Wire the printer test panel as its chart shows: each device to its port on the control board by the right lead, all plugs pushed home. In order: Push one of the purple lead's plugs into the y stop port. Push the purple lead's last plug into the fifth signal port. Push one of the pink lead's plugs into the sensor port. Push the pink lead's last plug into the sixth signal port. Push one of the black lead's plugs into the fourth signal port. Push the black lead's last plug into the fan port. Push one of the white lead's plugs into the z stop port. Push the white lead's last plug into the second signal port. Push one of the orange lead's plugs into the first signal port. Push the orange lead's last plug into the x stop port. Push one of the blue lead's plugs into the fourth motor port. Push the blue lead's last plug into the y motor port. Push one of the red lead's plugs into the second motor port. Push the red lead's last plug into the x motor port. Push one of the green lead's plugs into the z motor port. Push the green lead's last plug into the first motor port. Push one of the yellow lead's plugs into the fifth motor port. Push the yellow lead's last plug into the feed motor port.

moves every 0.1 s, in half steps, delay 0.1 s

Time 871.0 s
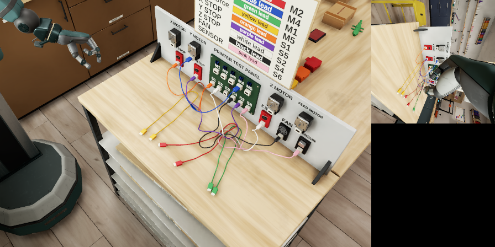C551 R416693473551569449571500570016t515525624i515568625m506544574e314587476

B521500500
B527500499
B532500499
B537500499
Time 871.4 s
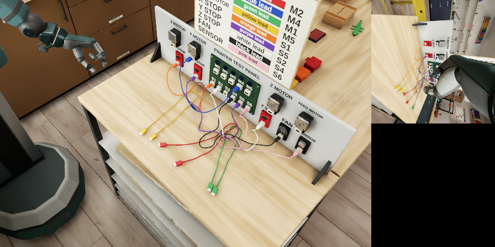C551 R423693466551569449571500570016t515525624i515568625m506544574e320587470

B541500499
B546500499
B551500499
B555500499
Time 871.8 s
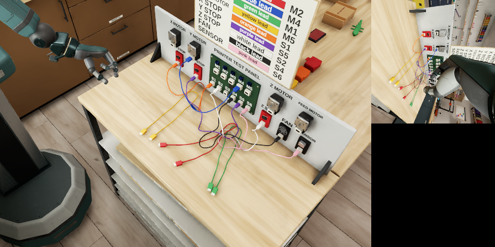C551 R436693452551569449571500570016t515525624i515568625m506544574e331587458

B559500499
B562500499
B566500499
B569500499
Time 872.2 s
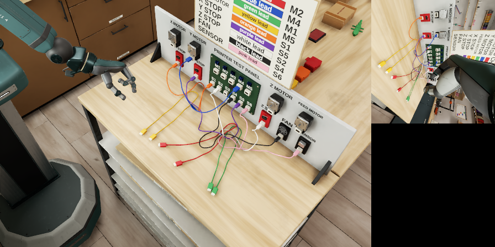C551 R453693434551569449571500570016t515525624i515568625m506544574e348587440

B572500499
B573500498
B574500498
B575500498
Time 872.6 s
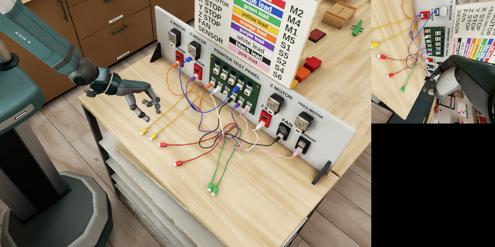C551 R474693411550569449572500570016t515525624i515568625m506544574e369587418

B577500499
B578500499
B577500499
B577500498
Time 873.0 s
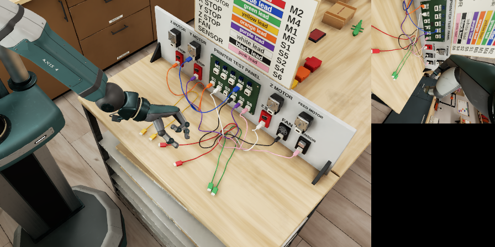C551 R497693387550570448572500570016t515525624i515568625m506544574e391587395

B576500498
B574500498
B573500499
B571500499
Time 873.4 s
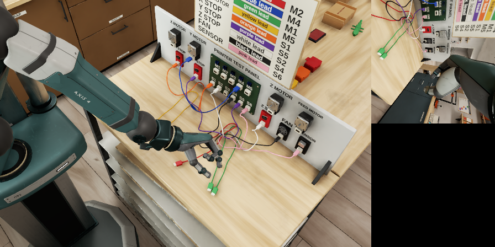C551 R516693366550570448572500569016t515525624i515568625m506544574e413587371

B568500499
B565500499
B561500499
B558500499
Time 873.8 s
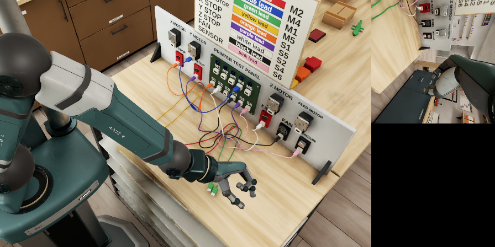C551 R538693343550570448572500569016t515525624i515568625m506544574e433587350

B554500499
B550500499
B546500499
B541500499
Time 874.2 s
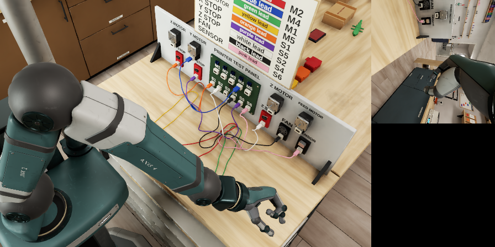C551 R553693326550569448572500569016t515525624i515568625m506544574e448587333

B535500499
B530500499
B525500499
B520500500
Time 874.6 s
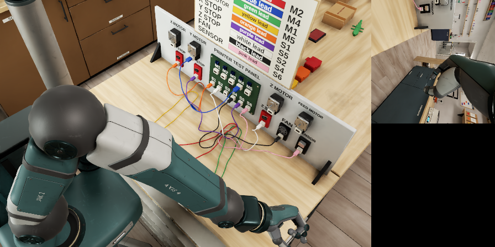C551 R562693315550570448573500569016t515525624i515568625m506544574e459587322

B514500500
B508500500
hold
hold
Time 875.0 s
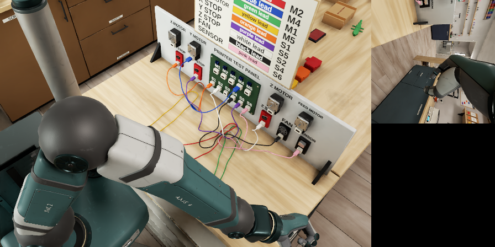C551 R566693311549570448573500569016t515525624i515568625m506544574e463587317

hold
hold
R488506513500498500500
R476512532500494500500
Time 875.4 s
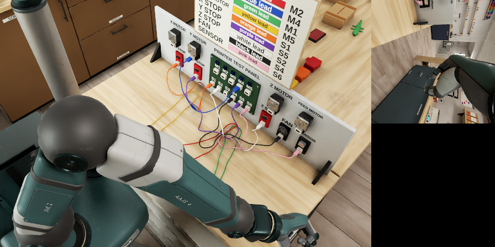C551 R566693311549569448573500569016t515525624i515568625m506544574e463587317

R459522556500488500500
R444532573500484500500
R433538588500480500500
R429542597500476500500
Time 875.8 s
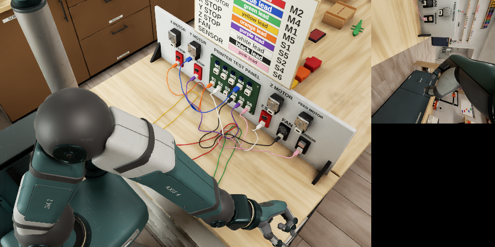C551 R558697321553569452567500574016t515525624i515568625m506544574e462586320

R430544601500474500500
R430546603500472500500
R433548605500472502500
R435548608500470502500
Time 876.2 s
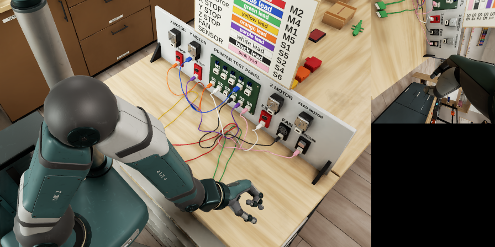C551 R543706341561569462553500585016t515525624i515568625m506544574e462587326

R438548612500470500500
R440548611502468500500
R436548610502468500500
R429548607500468502500
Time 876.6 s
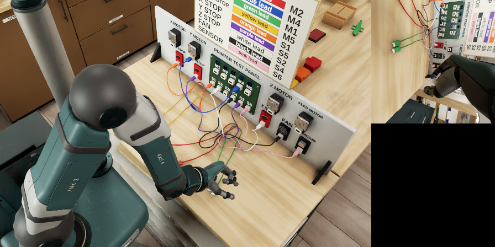C551 R531716363568569475534500594016t515525624i515568625m506544574e467592338

R422548601500468502500
R419548599502468502500
R421548599502468500500
R426548602500468500500
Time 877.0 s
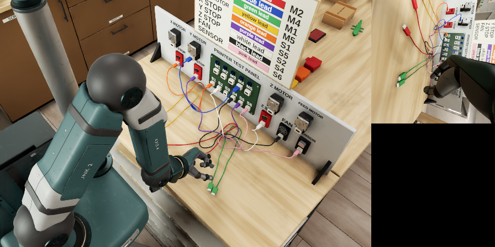C551 R514727386572569493509500600016t515525624i515568625m506544574e469599352

R433546598500470500500
R443540588500476502500
R458530569502482502500
R469520548502488500500
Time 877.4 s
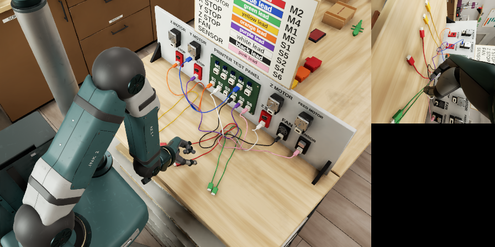C551 R503735403572569506492501600016t515525624i515568625m506544574e467607367

R483510524
R492504510500498500500
hold
hold
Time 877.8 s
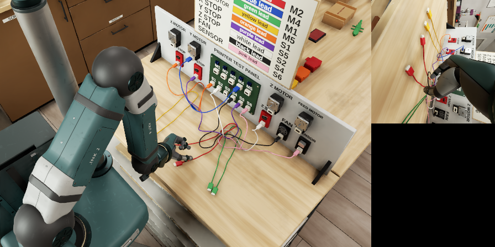C551 R499738409571569510486500599016t515525624i515568625m506544574e465610371

R485508497499500504500
R474516491499500506500
R462524486500500508500
R460530484500498508500
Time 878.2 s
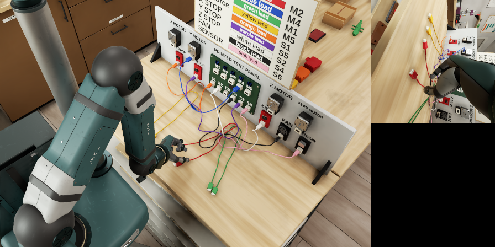C551 R495740408569571510486500599016t515525624i515568625m506544574e465611372

R469530488499498506500
R484528493499500504500
R494524499
R498522500
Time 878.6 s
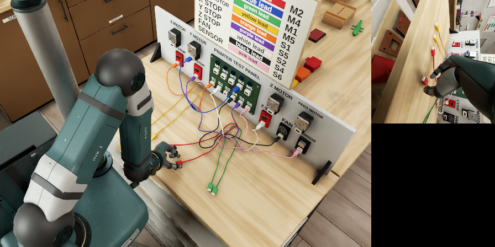C551 R490746406566574510485500599016t515525624i515568625m506544574e465616376

R498514500
hold
hold
Rt501505500i500496500
hold
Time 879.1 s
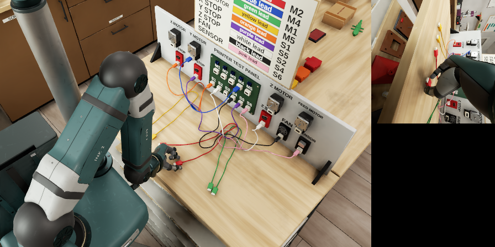C551 R490749406566574510485499599016t514526624i515568625m506544574e466619378

Ri500495500
Rt501504500i501494500
Rt501504500i501494500
Ri501493499
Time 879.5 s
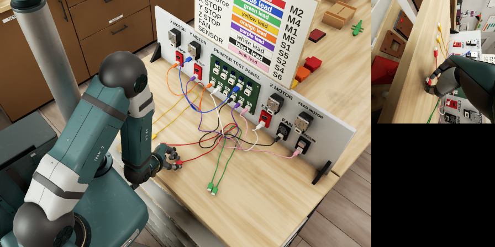C551 R490748406566574510485499599011t514530624i515566626m506544574e466619378

Rt501504500i501491499
Ri501491499
Rt500504500
Rt500502500i501490499
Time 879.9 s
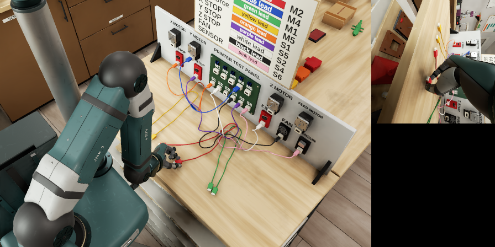C551 R489748406566574511485499599006t515533624i515564627m506544574e465619378

Rt501502499i502492498
Rt501506498i502488496m500500498
Rt501510497i502485495m500500497
Rt501510497
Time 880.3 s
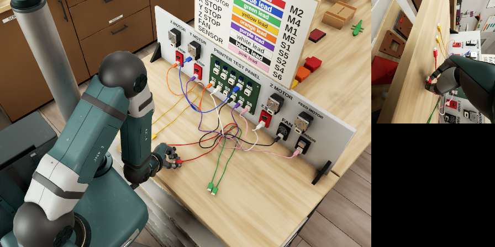C551 R489748406566574511485499599004t515534624i515562627m506544574e465619378

Rt501510497i502486496m500500497
Rt501510497m500500497
hold
R502506498497502503500t501508498i502487496m500500497
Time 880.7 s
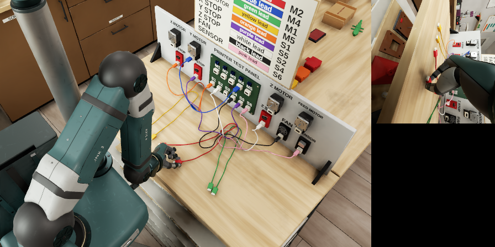C551 R489748406566574511485499599003t515535624i515561627m506544570e465619378

R505506497496506511500t501507498i502489496m500500497
R508508498494514522500t501506499i502490497
R511508502494522530500t500505498m500500497
R511508504495528536500t500505499i501492498
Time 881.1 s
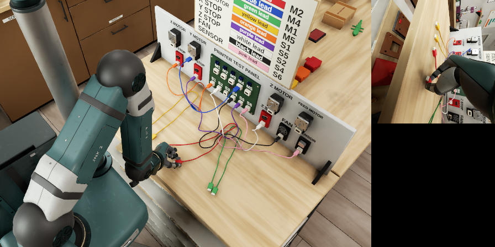C551 R490748406561579507490499600004t515534624i515561626m506544567e465616377

R511508506498532537500i501493498
R511510506500534537500t501506499m501500500
R511510504503536534500m500500501
R511510504505538534500
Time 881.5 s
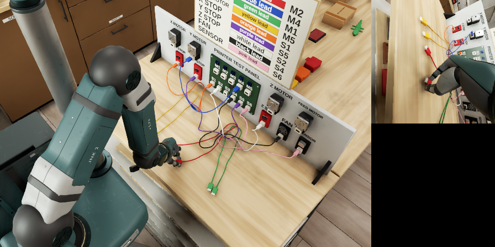C551 R490748408543590497508500600005t514531625i516558625m506545565e464611373

R513510503507540531500t503508498m500499502
R513510503508540529500i500498500
R513510503512542528500
R511510502514542526500t506509498
